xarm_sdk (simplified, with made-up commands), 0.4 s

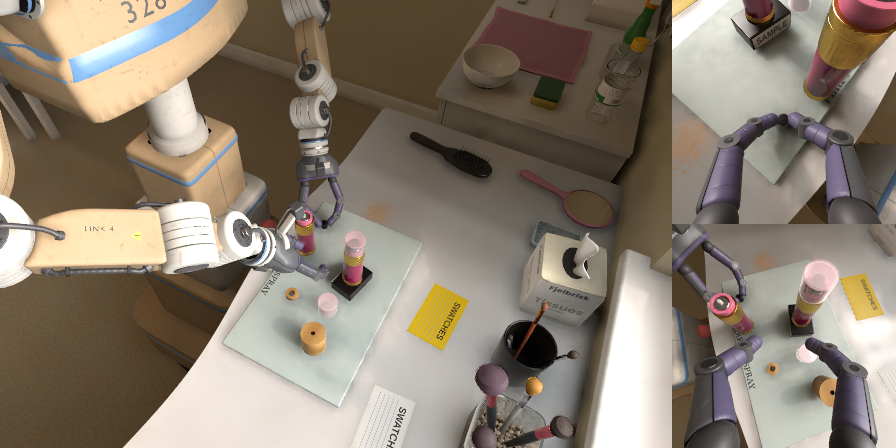R 418 -144 138, 21 58 -79, 94 -35 0, 50, tips 0 -34 146, 0 33 147. L 358 16 28, 39 -47 -79, -77 -64 0, 10, tips 0 13 146, 0 -14 146. Base. Camera 671 -538 839, -28 54 -79, 88 47 1
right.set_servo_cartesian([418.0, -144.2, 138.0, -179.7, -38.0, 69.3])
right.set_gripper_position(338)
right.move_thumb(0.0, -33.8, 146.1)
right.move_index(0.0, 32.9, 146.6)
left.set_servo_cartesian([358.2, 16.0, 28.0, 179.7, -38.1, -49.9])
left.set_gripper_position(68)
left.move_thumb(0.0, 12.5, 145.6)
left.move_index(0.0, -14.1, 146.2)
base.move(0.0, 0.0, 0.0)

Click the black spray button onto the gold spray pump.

right.set_servo_cartesian([417.9, -144.3, 138.0, -179.7, -38.0, 69.3])
right.set_gripper_position(340)
right.move_thumb(0.0, -33.4, 145.7)
right.move_index(0.0, 32.9, 146.3)
left.set_servo_cartesian([358.8, 15.1, 82.1, 179.7, -38.0, -51.8])
left.set_gripper_position(0)
left.move_thumb(0.0, 6.5, 143.1)
left.move_index(0.0, -3.9, 142.3)
base.move(0.3, 0.0, 0.0)
